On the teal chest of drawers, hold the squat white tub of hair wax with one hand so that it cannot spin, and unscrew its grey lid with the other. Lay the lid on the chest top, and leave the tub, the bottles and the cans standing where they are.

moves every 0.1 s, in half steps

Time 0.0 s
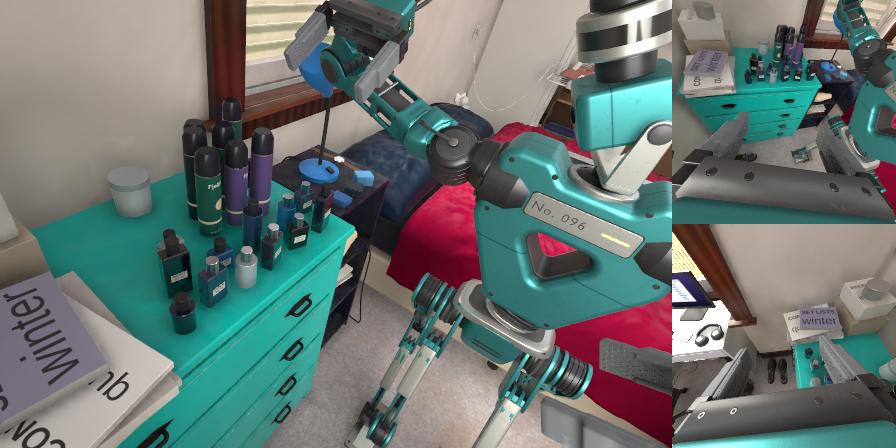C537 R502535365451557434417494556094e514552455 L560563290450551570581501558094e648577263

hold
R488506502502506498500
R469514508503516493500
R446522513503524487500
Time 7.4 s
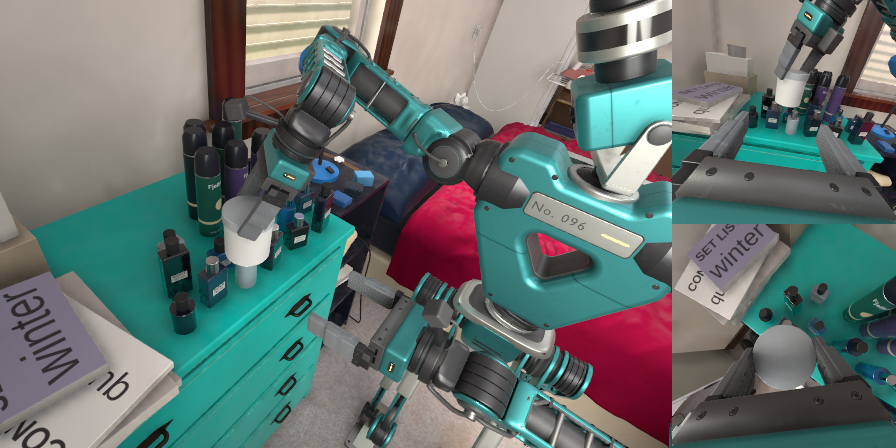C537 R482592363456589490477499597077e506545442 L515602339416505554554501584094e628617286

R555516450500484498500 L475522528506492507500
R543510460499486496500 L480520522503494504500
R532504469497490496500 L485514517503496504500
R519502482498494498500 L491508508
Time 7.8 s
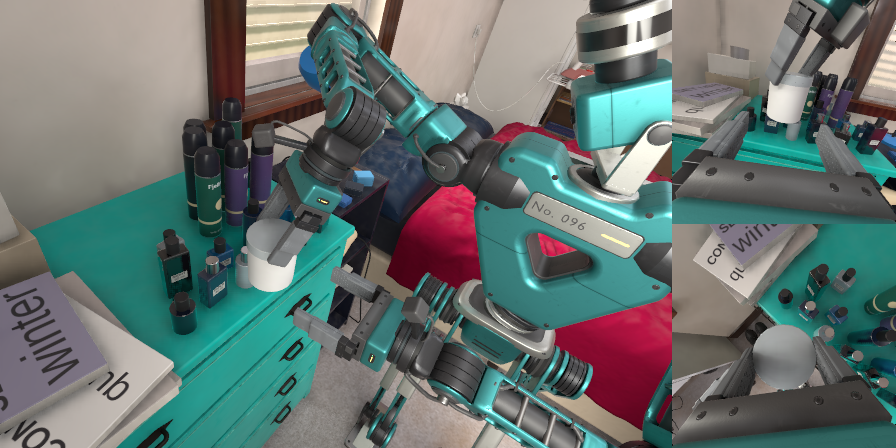C537 R491594355458590486468499595077e507536435 L510606344414501551551500586094e625621292

hold
hold
hold
L478500513e479490506
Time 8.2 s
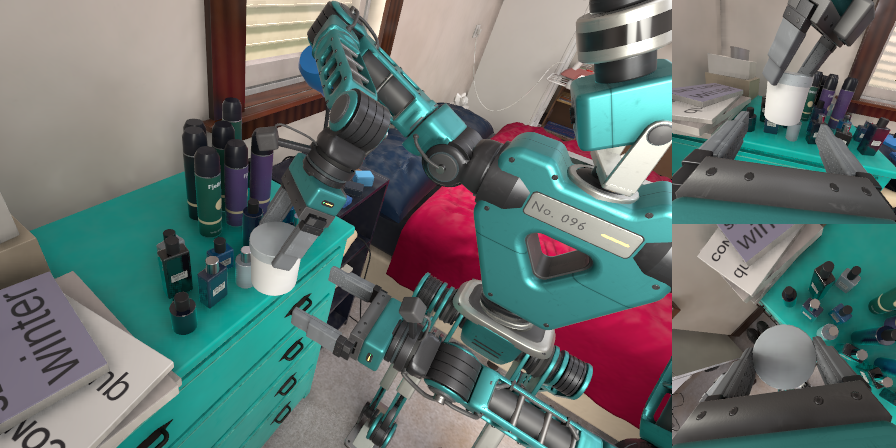C537 R492594353459590485466500594077e507536434 L509607345413500550550500587094e625621293

R500498500 L456500525
L444502536
L444502534
L449500531
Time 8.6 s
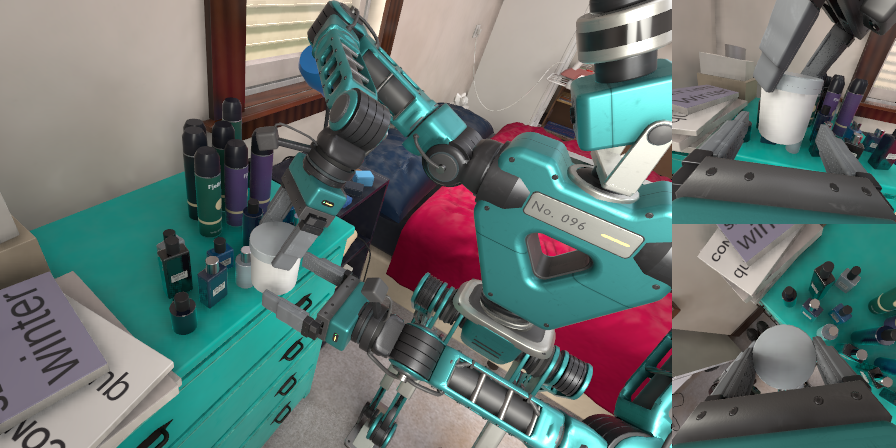C537 R492594353459590485466500594077e507536434 L497607352414500550550500586094e614618299

L455502528
L464502522
L472500514
L485500507
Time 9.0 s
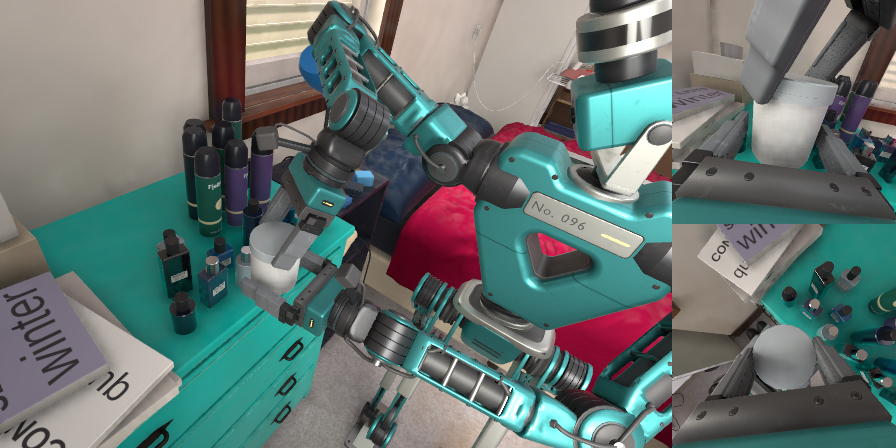C537 R492594353459590485466500594077e507536434 L489607356414500550550500586094e607616306

hold
L500502500
L500500500500500500466
L500500500
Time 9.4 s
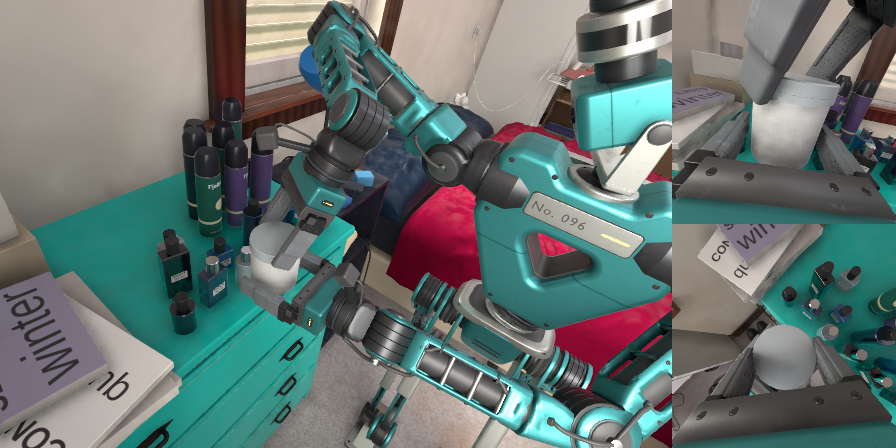C537 R492594353459590485466500594077e507536434 L489607357414500550550500586091e606616307

hold
hold
hold
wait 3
R500500500500500500516
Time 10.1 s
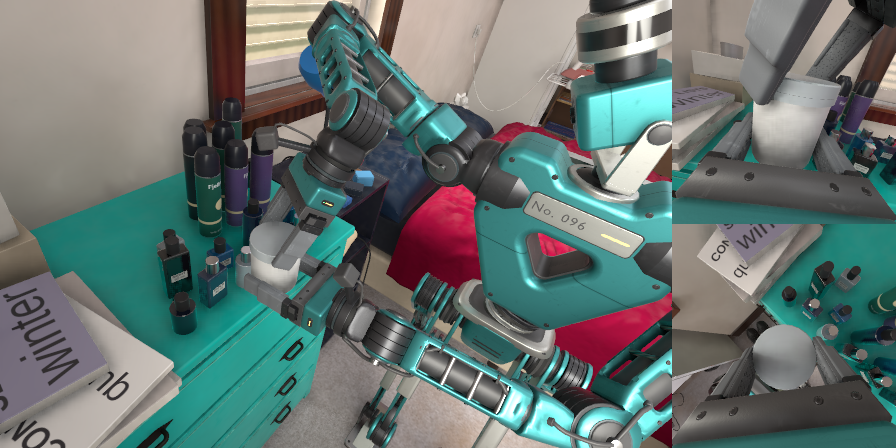C537 R492594353459590485466500594077e507536434 L489607357413500550550500587076e606616307

hold
hold
hold
hold
hold
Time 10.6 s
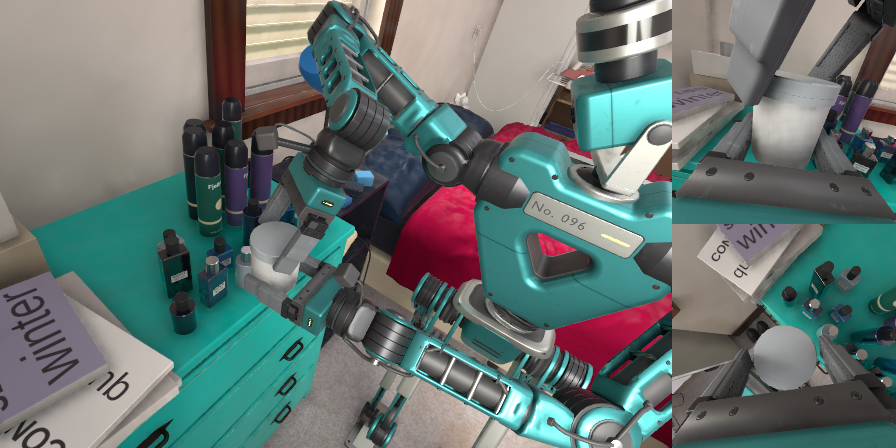C537 R492594353459590485466500594093e507536434 L489607357414500550550500586076e606616307

R500500500503500493500
R502498500507500482500
R502498500509500476500
R504498501509500474500
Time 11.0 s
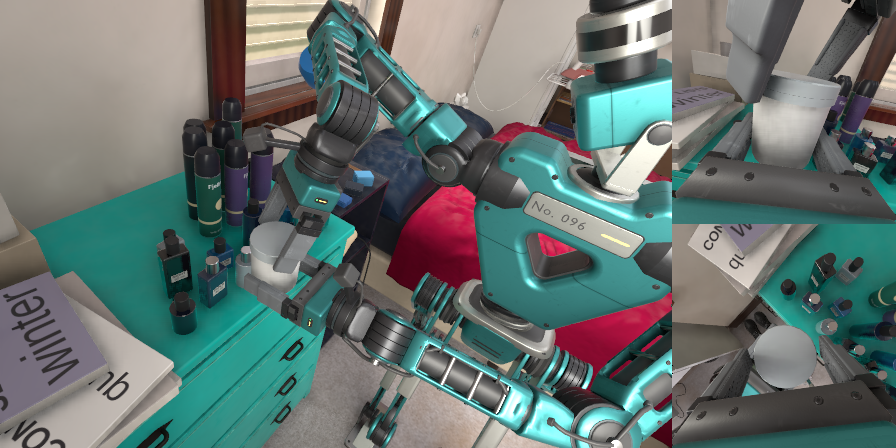C537 R493594353469595489466500594093e506535433 L489607357414500550550500586076e606616307

R504496501508500472500
R502496502510500471500
R502496502511500473500
R504496501509500474500
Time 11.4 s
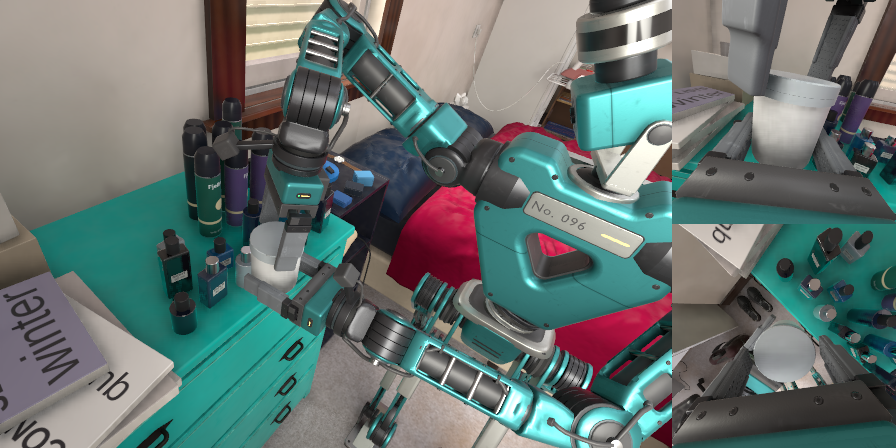C537 R493593354488599496466500594093e505534429 L489607357414500550550500586076e606616307

R504498501506520478500
R500500500502558489500
R500500500502584498500
R500498500500592500500e509482496
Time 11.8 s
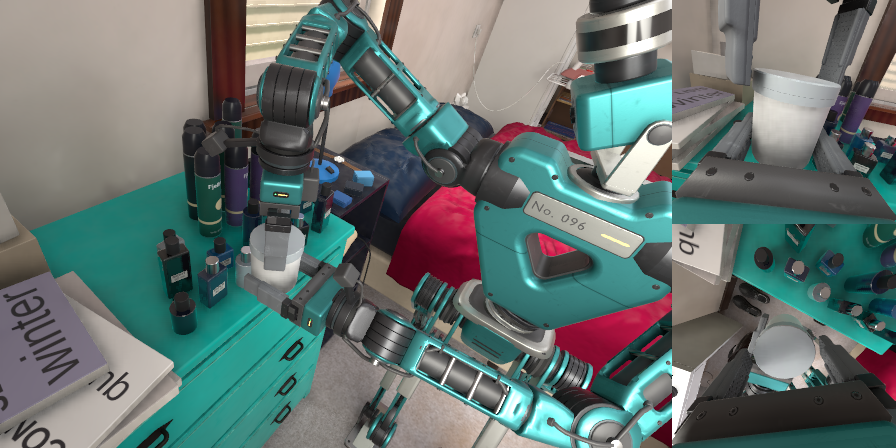C537 R494593354500600500503500600093e506530426 L489607357414500550550500586076e606616307

R500500502500592500500 Le499494494
R500500502500592500500
R500500500500570500500
R500500500500532500500
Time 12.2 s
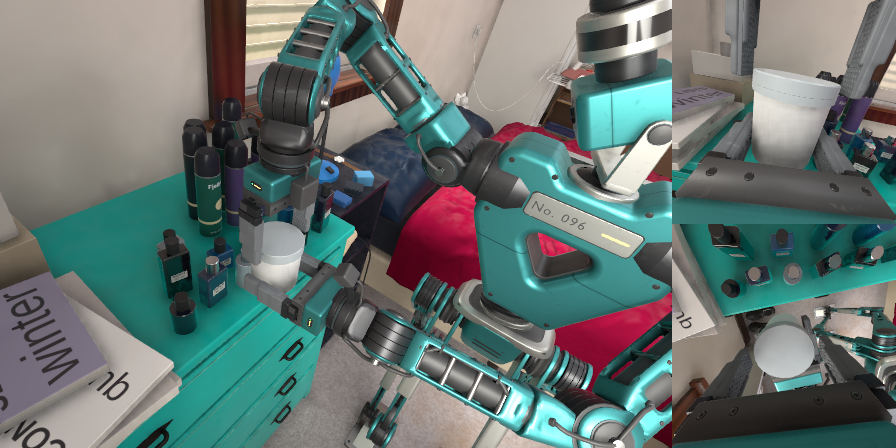C537 R494593354500600500563500578093e509527425 L489607357414500550550500586076e606615306

R500500500500508500500
hold
R500500500500498500470
R500500500
